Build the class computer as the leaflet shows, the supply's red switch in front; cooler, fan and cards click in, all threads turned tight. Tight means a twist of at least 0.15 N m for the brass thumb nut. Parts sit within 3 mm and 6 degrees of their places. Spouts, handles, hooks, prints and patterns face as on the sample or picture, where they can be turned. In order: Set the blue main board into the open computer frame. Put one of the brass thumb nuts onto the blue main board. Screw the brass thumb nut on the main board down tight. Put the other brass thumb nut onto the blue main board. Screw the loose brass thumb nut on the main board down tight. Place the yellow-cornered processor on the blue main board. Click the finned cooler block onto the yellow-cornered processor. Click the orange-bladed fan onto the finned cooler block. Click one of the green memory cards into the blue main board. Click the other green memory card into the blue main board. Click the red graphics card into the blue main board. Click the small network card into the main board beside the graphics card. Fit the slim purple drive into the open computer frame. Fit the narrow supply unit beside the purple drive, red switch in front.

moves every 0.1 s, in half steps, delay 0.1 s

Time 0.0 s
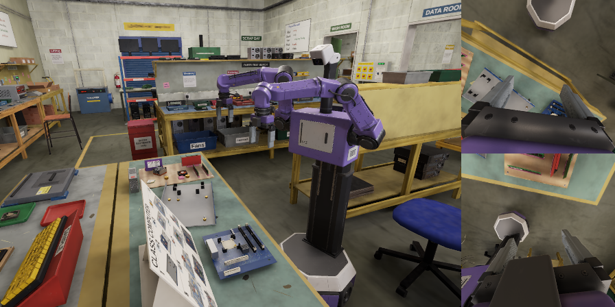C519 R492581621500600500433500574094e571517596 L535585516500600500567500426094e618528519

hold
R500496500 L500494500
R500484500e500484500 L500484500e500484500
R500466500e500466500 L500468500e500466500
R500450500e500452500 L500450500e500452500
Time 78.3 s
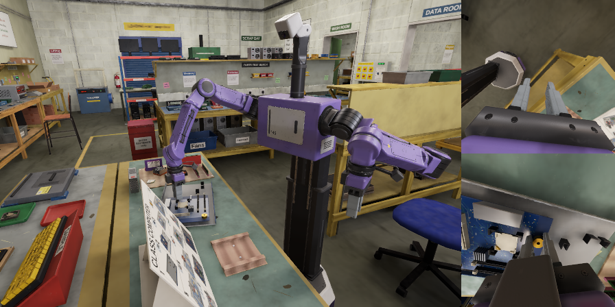C519 R439644505500600500456500590021e470528554 L593607414500600500437500422033e666580446

R500498500500632500500e527488462
R500498500500632500500
R500498500500632500500
R500498500500632500500
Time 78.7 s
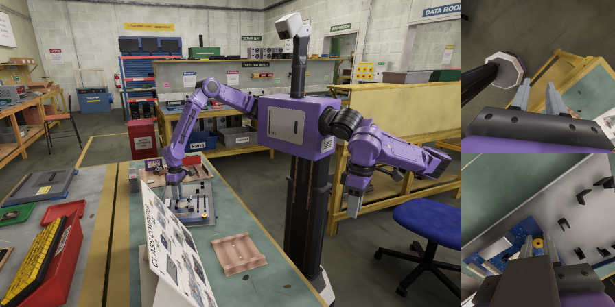C519 R439644505500600500537500593021e476526547 L593607414500600500438500422033e666580446

R500498500500624500500
R500498500500586500500
hold
hold
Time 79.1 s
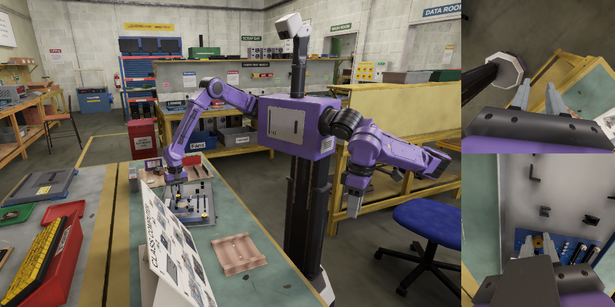C519 R439644505500600500590500543021e481525540 L593607414500600500438500422033e666580446

hold
R500498500500500500500
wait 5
R500496500
hold
hold
R500496500500454500508e486498518
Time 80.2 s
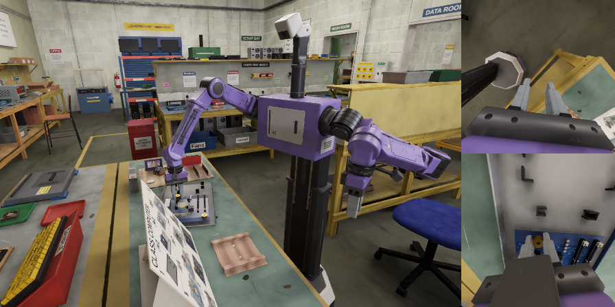C519 R439644505500600500592500538021e481525540 L593607414500600500438500422033e666580446

R500496500500406500500
R501500501500376500500
R500502500500370500500
R500502500500368500500e468510542
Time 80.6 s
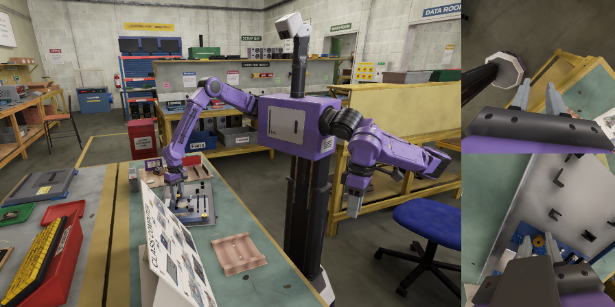C519 R440644505500600500558500581029e478525544 L593607414500600500437500422033e666580446

R500500500500368500500
R500500500500368500500
R501500501500368500500
R500500500500368500500e471520545
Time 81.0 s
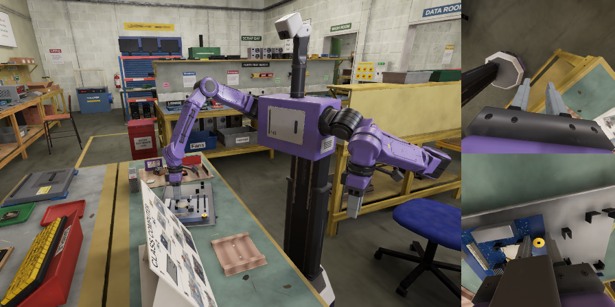C519 R439644505500600500479500598029e473527551 L593607414500600500438500422033e666580446

R500500500500368500500
R500500500500368500500
R500500500500368500500
R500500500500368500500e477528540
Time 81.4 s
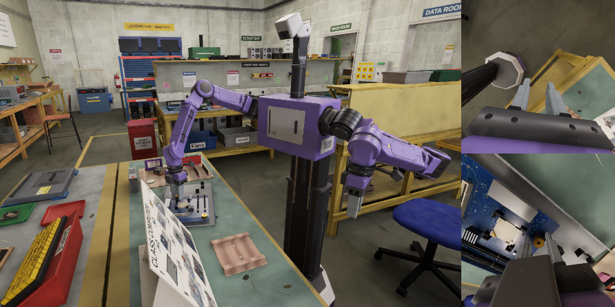C519 R440644505500600500413500550029e467531559 L593607414500600500438500422033e666580446

R500500500500368500500
R499500501500368500500
R499500501500368500500e483532535
R500500500500368500500
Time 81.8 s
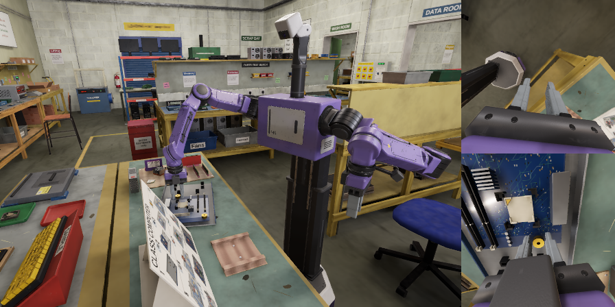C519 R439644505500600500405500469029e464536565 L593607414500600500437500422033e666580446

R501500501500368500500
R500500500500368500500
R500500500500368500500e490532528
R500500500500368500500
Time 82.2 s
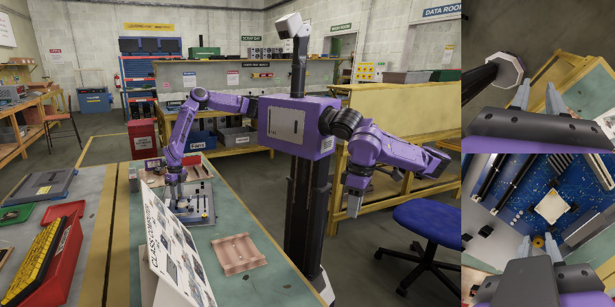C519 R439644505500600500459500409029e461541571 L593607414500600500438500422033e666580446

R500500500499368501500
R500500500499368501500
R501500501500368500500e495524518
R500500500500368500500
